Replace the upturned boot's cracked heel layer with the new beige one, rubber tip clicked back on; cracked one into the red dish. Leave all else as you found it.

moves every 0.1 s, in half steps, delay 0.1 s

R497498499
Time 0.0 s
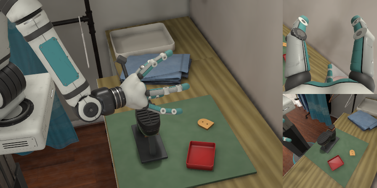C536 R510659482588507546543528414158t500410647i585472647m553573647r447573647l415472647e408566474

B504502500
B513506500
B524512500
B534518499
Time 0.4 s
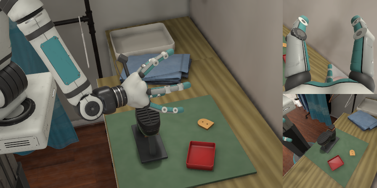C536 R512658483588507546543528414158t500410647i585472647m553573647r447573647l415472647e411566476

B540521499
B542521500
B539520500
B532517499
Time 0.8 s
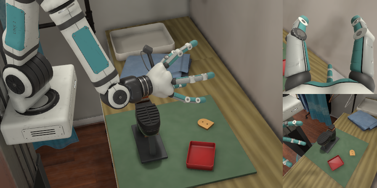C536 R531659495588507546543528414158t500410647i585472647m553573647r447573647l415472647e426566486

B522511499
R492496494 B511505500
hold
hold
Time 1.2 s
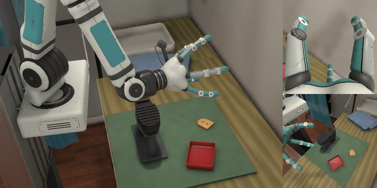C536 R538659499589507546542528414158t500410647i585472647m553573647r447573647l415472647e436566492

hold
hold
hold
hold
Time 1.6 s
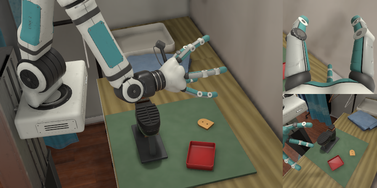C536 R538659499589507546542528414158t500410647i585472647m553573647r447573647l415472647e436566492

hold
hold
R496502508498496501500t500502500i498501500m499498500r501498500l502501500
R494506521497492503500t500506500i494502500m497495500r503495500l506502500
R494512538495486504500t500509500i492503500m495493500r505493500l508503500
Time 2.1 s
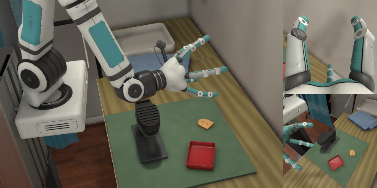C536 R538659500588508547543527414158t500411647i585472647m552572647r448572647l415472647e437566492

R489520556491478505500t500510500i491503500m494492500r506492500l509503500
R481530576486468509500t500509500i490503500m494492500r506492500l510503500
R473536591482462510500t500507500i490503500m494492500r506492500l510503500
R463540599480458509500t500505500i490503500m494491500r506491500l510503500
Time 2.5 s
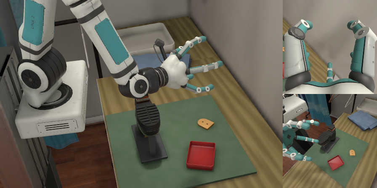C536 R536664513578515560556524421139t500423647i574476647m546563647r454562647l426476647e438566493

R454542597480454509500t500505500i490503500m493491500r506491500l510503500
R448544591478452509500t500506500i490503500m493491500r507491500l510503500
R444546584477452506500t500507500i490503500m493491500r507491500l510503500
R441546576476452504500t500508500i489504500m494491500r507491500l511504500
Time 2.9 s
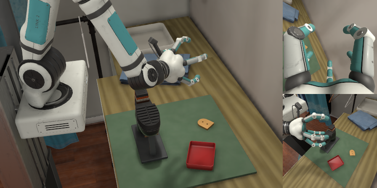C536 R526674535553531579578517440117t500430647i562480647m538552647r462552647l438480647e441567496

R439546569474454504500t500509500i489504500m494491500r507491500l511504500
R435544559473454502500t500509500i490503500m494492500r506492500l510503500
R435542551475452500500t500509500i495501500m497496500r503496500l505501500
R437542544476452497500t500508500i496501500m498497500r502497500l504501500
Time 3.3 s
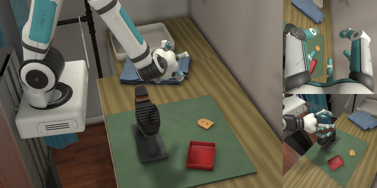C536 R512685551523549584594510469092t500441647i549484647m531542647r470542647l451484647e444568501

R439542537475454496500
R440540528475454494500t500505500
R442538523477454493500t500503499i496502499m497497499r502497499l504501499
R447536518476454491500t500507498i490504497m493491497r506491497l510504497
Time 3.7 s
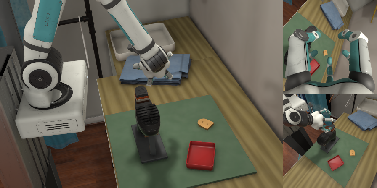C536 R498695560495564576600504503083t500449647i546485647m529539647r472539647l454485647e447569506

R452536514477454489500t500501500i500500499m499500500r500499500l500501500
R459532509479456488500t500501501i503499501m502503501r498503501l497499501
R466528507481460487500t500499501
R476520504486470490500i503499501m502502500l497499500
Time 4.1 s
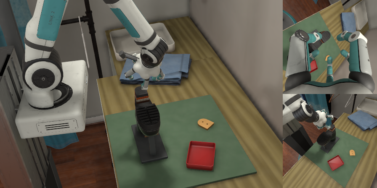C536 R487704564477578559593500537076t500452647i543486646m526537646r473536646l457486646e448570512

R483510499492480494500
R491504497
R495500497498498501500
hold
